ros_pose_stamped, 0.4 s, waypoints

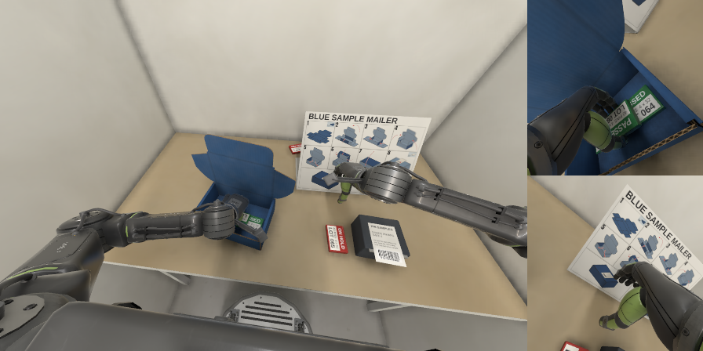R 476 -193 127, 13 1 -99, 99 1 13, 79, tips 15 0 124, 21 94 125, 4 94 125, -12 94 122, -27 92 108. L 380 132 32, 7 21 -98, -98 22 -2, 53, tips 14 -9 124, 21 -78 125, 4 -78 126, -12 -73 122, -28 -74 109. Base. Head 7 49. Camera 100 9 583, 65 8 -75, 12 -99 0
right_pose: {position: {x: 0.4759, y: -0.1934, z: 0.1271}, orientation: {x: 0.703, y: 0.708, z: 0.050, w: 0.045}}
right_gripper: {position: 0.0792}
right_thumb: {thumb_x: 0.0147, thumb_y: -0.0005, thumb_z: 0.1240}
right_index: {index_x: 0.0210, index_y: 0.0936, index_z: 0.1252}
right_middle: {middle_x: 0.0042, middle_y: 0.0938, middle_z: 0.1252}
right_ring: {ring_x: -0.0125, ring_y: 0.0940, ring_z: 0.1218}
right_little: {little_x: -0.0273, little_y: 0.0925, little_z: 0.1080}
left_pose: {position: {x: 0.3798, y: 0.1323, z: 0.0321}, orientation: {x: -0.622, y: 0.775, z: 0.060, w: 0.094}}
left_gripper: {position: 0.0532}
left_thumb: {thumb_x: 0.0137, thumb_y: -0.0095, thumb_z: 0.1241}
left_index: {index_x: 0.0208, index_y: -0.0776, index_z: 0.1255}
left_middle: {middle_x: 0.0038, middle_y: -0.0778, middle_z: 0.1256}
left_ring: {ring_x: -0.0119, ring_y: -0.0733, ring_z: 0.1217}
left_little: {little_x: -0.0277, little_y: -0.0737, little_z: 0.1093}
base: {forward: 0.0000, left: 0.0000, turn_left: 0.000}
head: {pan: 0.117, tilt: 0.850}

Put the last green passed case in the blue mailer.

right_pose: {position: {x: 0.4758, y: -0.1935, z: 0.1271}, orientation: {x: 0.703, y: 0.708, z: 0.049, w: 0.045}}
right_gripper: {position: 0.0793}
right_thumb: {thumb_x: 0.0149, thumb_y: -0.0005, thumb_z: 0.1239}
right_index: {index_x: 0.0210, index_y: 0.0938, index_z: 0.1252}
right_middle: {middle_x: 0.0042, middle_y: 0.0940, middle_z: 0.1252}
right_ring: {ring_x: -0.0124, ring_y: 0.0942, ring_z: 0.1217}
right_little: {little_x: -0.0279, little_y: 0.0954, little_z: 0.1067}
left_pose: {position: {x: 0.3799, y: 0.1328, z: 0.0320}, orientation: {x: -0.622, y: 0.775, z: 0.060, w: 0.094}}
left_gripper: {position: 0.0600}
left_thumb: {thumb_x: 0.0131, thumb_y: -0.0046, thumb_z: 0.1242}
left_index: {index_x: 0.0208, index_y: -0.0821, index_z: 0.1255}
left_middle: {middle_x: 0.0038, middle_y: -0.0821, middle_z: 0.1257}
left_ring: {ring_x: -0.0119, ring_y: -0.0780, ring_z: 0.1217}
left_little: {little_x: -0.0277, little_y: -0.0787, little_z: 0.1093}
base: {forward: 0.0001, left: 0.0000, turn_left: 0.000}
